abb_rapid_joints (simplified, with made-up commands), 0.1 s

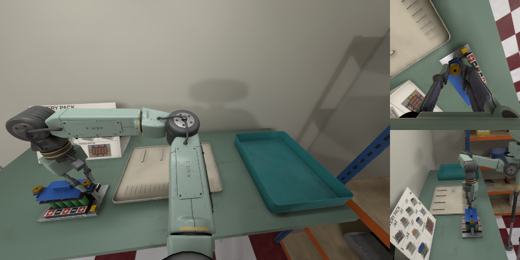R joints 8 104 -79 102 -74 98 -141, 566 344 136, 0 0 -100, -85 53 0, 24. Torso joints 614. Base. Camera 243 -11 560, 81 -10 -58, -12 -99 0
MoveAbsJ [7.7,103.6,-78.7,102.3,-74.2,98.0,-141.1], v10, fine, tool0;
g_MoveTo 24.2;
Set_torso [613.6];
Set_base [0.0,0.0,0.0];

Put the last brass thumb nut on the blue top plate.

MoveAbsJ [7.7,103.2,-79.2,102.7,-74.6,97.6,-141.0], v50, fine, tool0;
g_MoveTo 0.2;
